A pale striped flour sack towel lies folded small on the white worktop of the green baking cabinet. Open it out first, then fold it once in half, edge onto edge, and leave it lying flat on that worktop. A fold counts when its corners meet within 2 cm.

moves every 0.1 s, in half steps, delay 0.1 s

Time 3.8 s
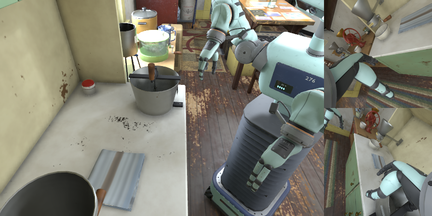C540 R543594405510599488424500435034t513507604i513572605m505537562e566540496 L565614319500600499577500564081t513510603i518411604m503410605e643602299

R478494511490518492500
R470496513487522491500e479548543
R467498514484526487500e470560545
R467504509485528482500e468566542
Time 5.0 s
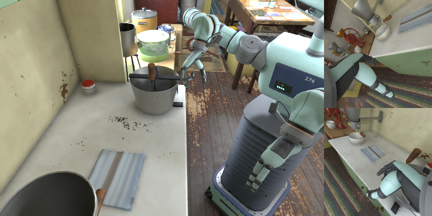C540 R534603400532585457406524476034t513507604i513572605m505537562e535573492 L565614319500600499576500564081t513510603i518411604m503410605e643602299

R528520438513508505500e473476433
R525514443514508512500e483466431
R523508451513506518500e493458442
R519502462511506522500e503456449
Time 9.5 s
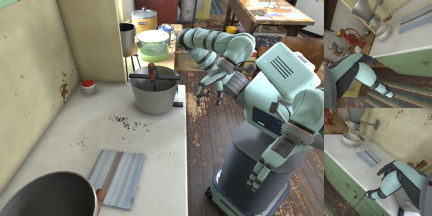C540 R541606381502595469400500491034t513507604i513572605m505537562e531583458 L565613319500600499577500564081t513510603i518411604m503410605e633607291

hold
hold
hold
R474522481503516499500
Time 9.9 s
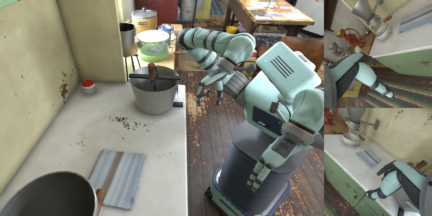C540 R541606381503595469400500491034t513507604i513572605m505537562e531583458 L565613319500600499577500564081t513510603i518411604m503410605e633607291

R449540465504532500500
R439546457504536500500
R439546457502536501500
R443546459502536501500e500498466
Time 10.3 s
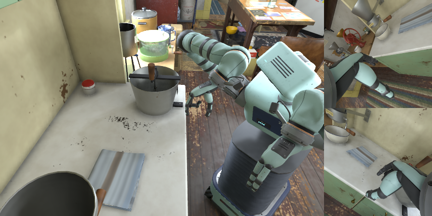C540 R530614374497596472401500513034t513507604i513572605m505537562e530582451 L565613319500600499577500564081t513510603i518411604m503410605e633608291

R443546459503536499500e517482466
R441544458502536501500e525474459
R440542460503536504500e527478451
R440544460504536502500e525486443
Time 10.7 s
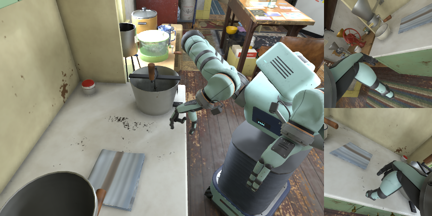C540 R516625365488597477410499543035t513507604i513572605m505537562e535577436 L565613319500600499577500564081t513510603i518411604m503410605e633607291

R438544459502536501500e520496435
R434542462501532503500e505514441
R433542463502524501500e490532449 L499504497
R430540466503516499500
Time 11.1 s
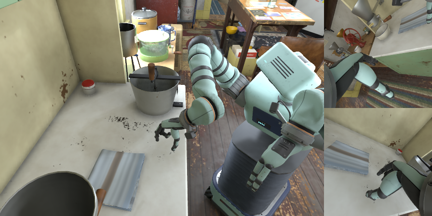C540 R501634357484597482422498563035t513507604i513572605m505537562e538580420 L565614319500600499577500564081t513510603i518411604m503410605e633608291

R426538468502510501500
R427536471500506500500
R428536469500506500500
R426538468502506501500
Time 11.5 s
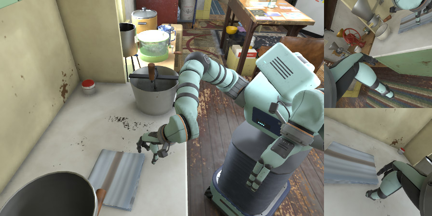C540 R485642351484597485427498568035t513507604i513572605m505537562e534591409 L565614319500600499577500564081t513510603i518411604m503410605e633608291

R430536470502504501500
R455522482
R485508494499502502500
R499500497
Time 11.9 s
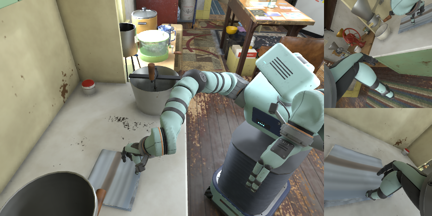C540 R475647347483598486428498570035t513507604i513572605m505537562e532600403 L565614319500600499577500564081t513510603i518411604m503410605e633608291

hold
R497502494
R488510484
R483516477
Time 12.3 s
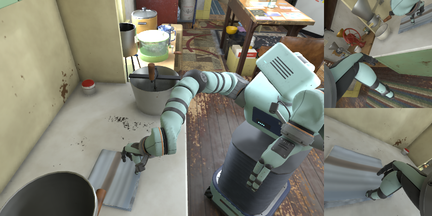C540 R475648346483597486429498570035t513507604i513572605m505537562e533602401 L565614319500600499577500564081t513510603i518411604m503410605e633608291

R483520477500498500500
R486518481
R491518488
R497518494
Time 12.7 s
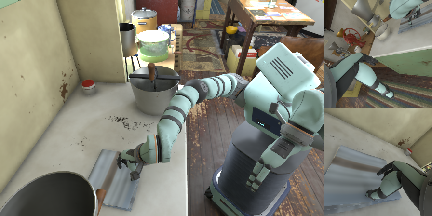C540 R472651343483598486428498569035t513507604i513572605m505537562e533607397 L565614319500600499577500564081t513510603i518411604m503410605e633608291

R500512496
hold
R497508496502500501500
hold
R500506496
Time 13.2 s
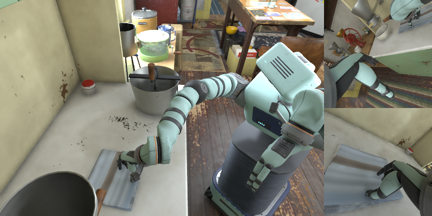C540 R472652343483597485428498569035t514507604i513572605m505537562e533608397 L565614319500600499577500564081t513510603i518411604m503410605e633608291

R509506500t499500501
R522508505t498499501
R535506510
R544506515t494498500
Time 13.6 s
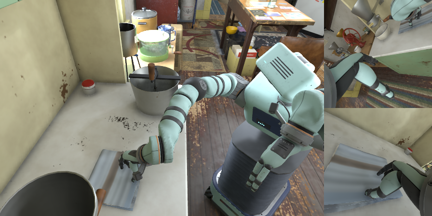C540 R475652344482597485428498569033t517508605i513572605m505537562e532603401 L565614319500600499577500564081t513510603i518411604m503410605e633608291

R549508518
R550508521t493498499
R548508520t493498499
R549508518t493498499
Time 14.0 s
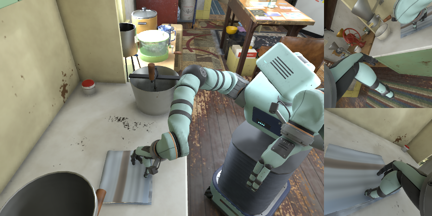C540 R485652349482597485428498569034t516507605i513572605m505537562e532596406 L565614319500600499577500564081t513510603i518411604m503410605e633608291

R551508519t493498499e518456521
R551506519t493498499e534446512
R553506520e543446510
R548508520t494499500e542454507
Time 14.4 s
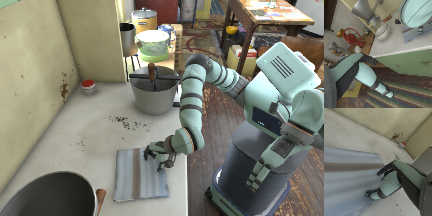C540 R496652353482597485428498569035t512506604i513572605m505537562e537587410 L565614319500600499577500564081t513510603i518411604m503410605e633608291

R528508511e526472507
Rt495500500
R501508498t496500500
hold
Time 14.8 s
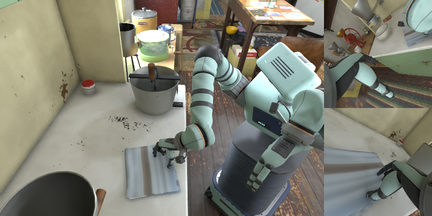C540 R502652356483597485428498569036t511506604i513572605m505537562e543581410 L565614319500600499577500564081t513510603i518411604m503410605e633608291

R501504498
R500486496t497500500e494496515
R501468489501498503500t499502500i500497500e492494518
R507470472494492506500t503508500i500492500
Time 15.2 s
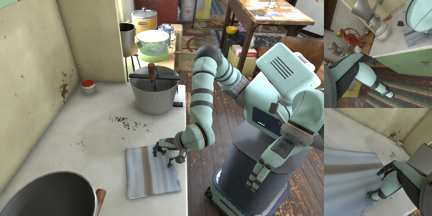C540 R502650356483597485428498569036t509506604i513572605m505537562e543580411 L565614319500600499577500564081t513510603i518411604m503410605e633608291

R511486451488484509500t504511500i500489500
R513500434486480513500t503510500i500495500
R515506426483478514500t502503500i500495500
R516508425482476513500t501503500e506506485
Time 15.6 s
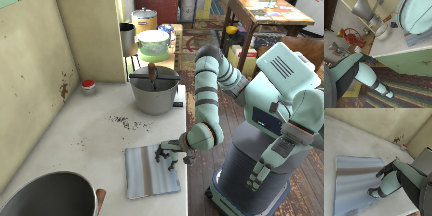C540 R504647346479595476421498562022t512515604i513563605m505537562e544581409 L565614319500600499577500564081t513510603i518411604m503410605e633608291

R515508431484476512500t500501500i500496500e511504483
R508506456489486508500t501510498i501489497m500500498
Rt500501500i500498500m499500500
Ri500502500m500500501
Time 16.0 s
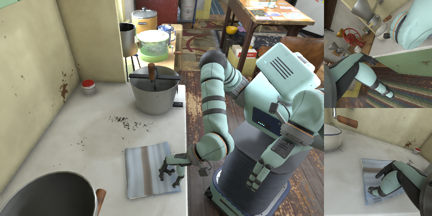C540 R507648333476589463413497550017t513518604i513558605m505537562e547583404 L565614319500600499577500564081t513510603i518411604m503410605e633608291

Rm500500501
hold
hold
R507510495e511490501
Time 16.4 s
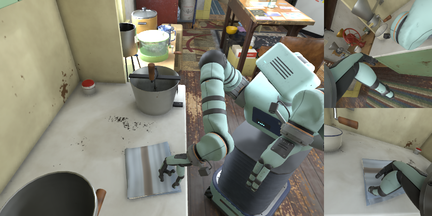C540 R507648333476589462413497549018t513518604i513560605m505537563e547583404 L565614319500600499577500564081t513510603i518411604m503410605e633608291

R514516496e523486495
R510516499e517488498
R503514499e506494501
R499512497e501498503
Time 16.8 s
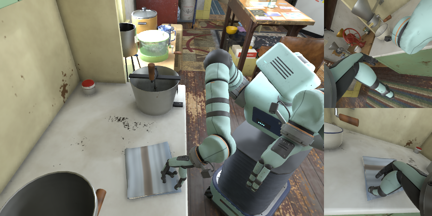C540 R509650333476589462413497549018t513518604i513560605m505537562e551581402 L565614319500600499576500564081t513510603i518411604m503410605e633608291

R497510496e498498504
hold
hold
hold
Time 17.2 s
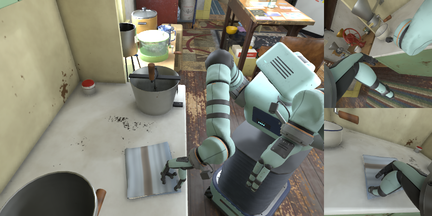C540 R509652333476589462413497549018t513518604i513560605m505537562e552581401 L565614319500600499577500564081t513510603i518411604m503410605e633608291

hold
Rt500501500
hold
Rt500505500i500496500
hold
Rt500505500
Rt499504500i499496500
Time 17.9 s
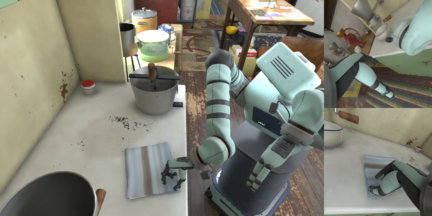C540 R509652333476589462413497549014t513521604i513558605m505537562e552581401 L565614319500600499577500564081t513510603i518411604m503410605e633608291

Rt499504500i499496500
Rt499504500i500496500
Rt500504500i501495500
Rt500504500i501495500
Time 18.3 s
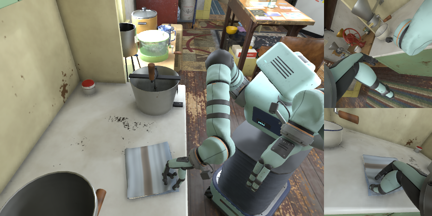C540 R509652333476589462413497549008t513525605i513554605m505537562e552581401 L565614319500600499577500564081t513510603i518411604m503410605e633608291

Rt500505500
Ri500495500
Rt499505500i500495500
Rt499505500i500495500
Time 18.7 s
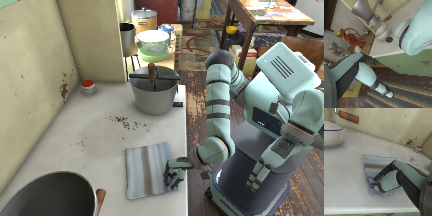C540 R509652333476589462413497549001t513529605i514549605m505537562e552581401 L565614319500600499577500564081t513510603i518411604m503410605e633608291

Rt500505500i501494500
Rt500506500i501494499
Rt500506499i501494498
Rt500508499i501493498
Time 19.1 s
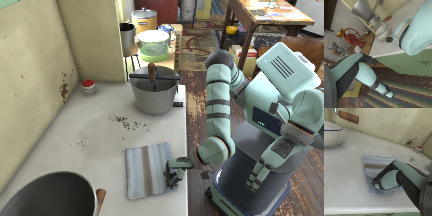C540 R509652333476589462413497549000t513532605i514545606m505537562e552581401 L565614319500600499577500564081t513510603i518411604m503410605e633608291

Rt500507498i501493498
Rt501512496i502489496m500500497
Rt501513495i502488495
Ri502488496
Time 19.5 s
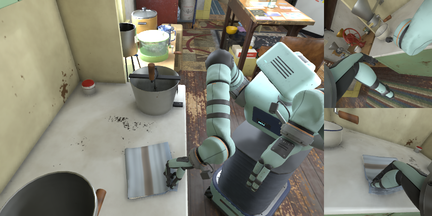C540 R509652333476589462413497549000t513533606i514544606m505537561e552581401 L565614319500600499577500564081t513510603i518411604m503410605e633608291

Rm500500497
hold
Rm500500497
Rm500500497
R500496496
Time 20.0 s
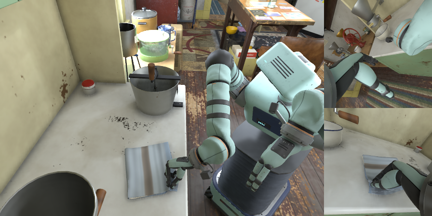C540 R509652333476589462413497549000t513533606i514544606m505537557e552581401 L565614319500600499577500564081t513510603i518411604m503410605e633608291

R500484496m500500498e491494516
R499476497m500500498e487492520
R499472497e486492522
R499478497m500501498e489494519
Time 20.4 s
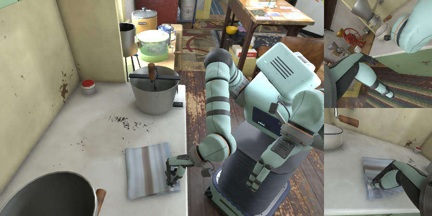C540 R509647333476589462413497549000t513533606i514544606m505537554e550580403 L565614319500600499577500564081t513510603i518411604m503410605e633607291

R500492496e493496512
hold
hold
hold
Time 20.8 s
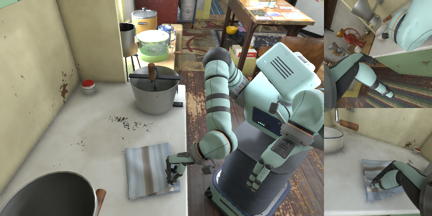C540 R509646333476589462413497549000t513533606i514544606m505538553e550580403 L565614319500600499577500564081t513510603i518411604m503410605e633608291

hold
R499502497
Li499500500m500508500
Li497500500m500529494
Li496500500m501547476
Li496500500m502544463
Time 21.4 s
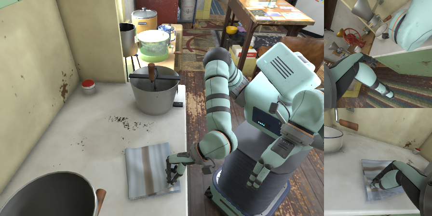C540 R509646333476589462413497549000t513533606i514544606m505538553e550580403 L565614319500600499577500564078t513510603i516411604m503428603e633608291

Lm502526466
hold
hold
Lm500500495
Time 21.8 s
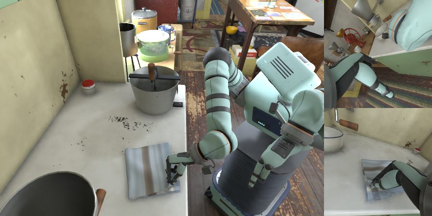C540 R509646333476589462413497549000t513533606i514544606m505538553e550580403 L565614319500600499577500564060t513510603i513412604m505463567e633608291

R493498501 L492506498502504501500t500497501i500504501
R473488515497504496500e462502536 L463516500502518501500t500491501i500510501e466520508
R457482529497506494500e437510557 L437526506503532499500t500489501i500512501
R448480536496508491500e434516562 L424532509503536499500t500488500i500509499
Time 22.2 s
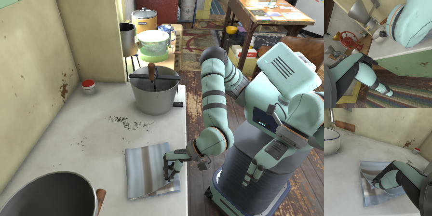C540 R506644335476589461414500551000t513533606i514544606m505538553e547580406 L560616319500600500582500557052t513505605i513420606m505463563e630610291

R447478535496508491500e444516560 L425532507502536501500t500489500i500508499
R449478534496508491500e458510555 L431530505503536504500t500488500i500510500
R451476535495508493500 L433530506503536504500t500487500i500513500
R451476535495506493500 L433532506502534501500t500488500
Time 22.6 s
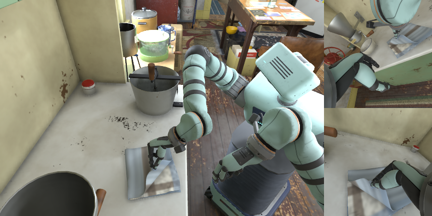C540 R493638345481589459418508556000t513533606i514544606m505538553e534584419 L541623322500600503596499528029t513490605i513433606m505463563e612629298

R457480529497506494500e474510543 L430532507502534501500i500505500
R476492514e481510526 L428532506501536503500t500499500i500503500
R492500502501502498500 L428530506501536503500t500498500
L431530505504534502500t500497499i500506499m500500499
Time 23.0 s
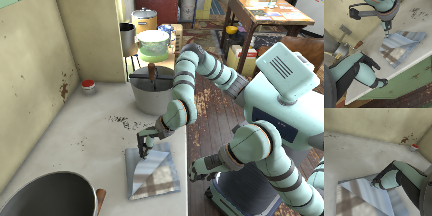C540 R487636349483589458420512558000t513533606i514544606m505538553e531585423 L527629324501600504600499505020t513483605i513439605m505463563e604635306

L433530509503534504500t499500500i500501500m501500500
L441532511501534503500t500499500m501500500
L454536513501530503500m500500501
L470538513501522503500
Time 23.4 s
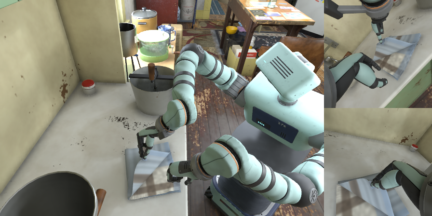C540 R487635349483589458420512559000t513533606i514544606m505538553e531585423 L513636327502600506598499478017t513482604i513441605m506463562e596634317

L482540515499518502500
L490542518499516502500
L496540516499514502500
L501522507
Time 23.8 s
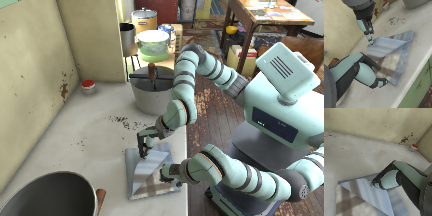C540 R487635349483589458420512559000t513533606i514544606m505538553e531585423 L509645331502600505594500465017t513482604i513440605m505463563e594636321

L502508501
hold
L501500498
L500502500502500501500t500501500i499498500
L495512509
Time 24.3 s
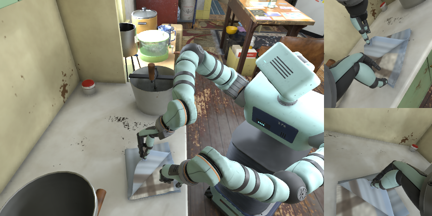C540 R487635349483589458420512559000t513533606i514544606m505538553e531585423 L509647332502600505593500463017t513482604i513440605m505463563e594638321

L493520512502500501500
L496520507
L500516500502500501500
L502512496
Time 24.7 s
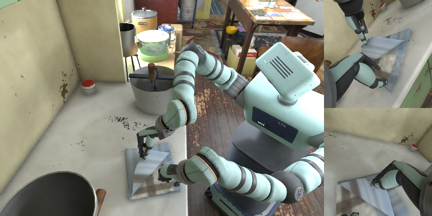C540 R487635349483589458420512559000t513533606i514544606m505538553e531585423 L508651334501600506593501463019t513482604i513439605m505463563e594641322

L502506496
L501504498
hold
hold
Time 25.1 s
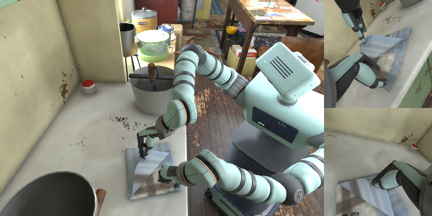C540 R487635349483589458420512559000t513533606i514544606m505538553e531585423 L508652334501600506593502463019t513482604i512439605m505463563e594642321

hold
hold
hold
L503502495
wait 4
L501502498
hold
hold
Lt500495500i500505500
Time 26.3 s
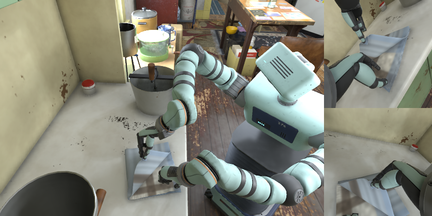C540 R487635349483589458420512559000t513533606i514544606m505538553e531585423 L508652334501600506593502463019t513482604i512439605m505463563e594642321

hold
Lt500495500i500506500
Lt500495500i500506500
Lt500496500i500506500
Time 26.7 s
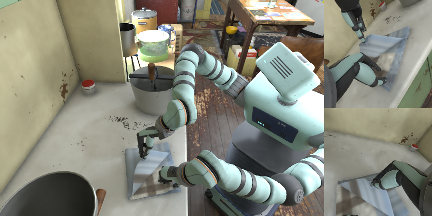C540 R487635349483589458420512559000t513533606i514544606m505538553e531585423 L508652334501600506593502463011t513477604i513444606m505463563e594642321

Lt500496500i501506500
Lt500496500i501506500
Lt500496500i501506500
Lt500496500i501506500
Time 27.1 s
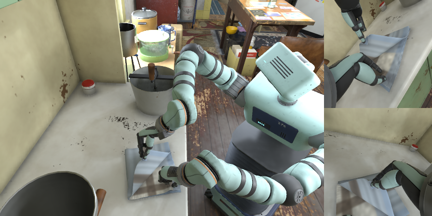C540 R487635349483589458420512559000t513533606i514544606m505538553e531585423 L508652334501600506593502463003t513473605i514451606m505463563e594642321

Lt500495500i501506500
Lt500495500i501506499
Lt500495500i501506498
Lt500495500i501506498
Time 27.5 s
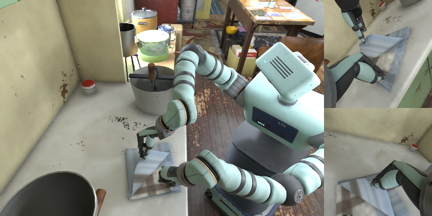C540 R487635349483589458420512559000t513533606i514544606m505538553e531585423 L508652334501600506593502463000t513468605i515458605m505463563e594642321

Lt500494500i500503499
Lt500492499
Lt500491499
Lt501492498i501506498m500500499
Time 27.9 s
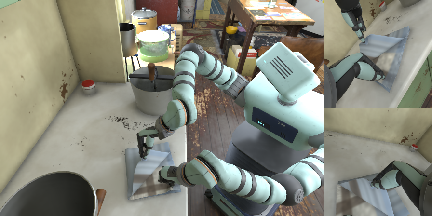C540 R487635349483589458420512559000t513533606i514544606m505538553e531585423 L508652334501600506593502463000t512467606i514458605m505463563e594642321

Lt501489496i502511496m500500497
Lt501488495i502512495
Lm500500497
Lm500500497
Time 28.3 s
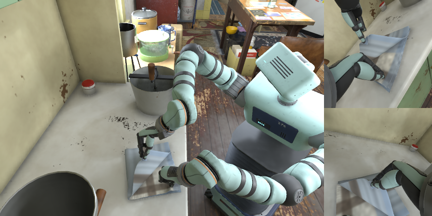C540 R487635349483589458420512559000t513533606i514544606m505538553e531585423 L508652334501600506593502463000t511466605i514459605m505463560e594642321

hold
Lm500500497
hold
Lm500500497
hold
Lm500500498
Lm500500498
Lm500499498
hold
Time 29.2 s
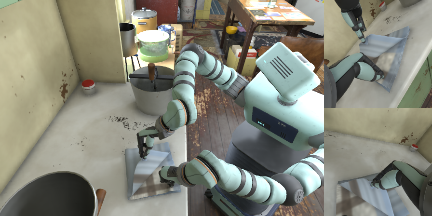C540 R487635349483589458420512559000t513533606i514544606m505538553e531585423 L508652334501600506593502463000t511466605i514459605m505462553e594642321

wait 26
Lt503489497
Lt502496498i501504498m500501502
Lt502508500i499488502m500500505
Lt502514500i499485501m500501509
Lt501516500i498481501
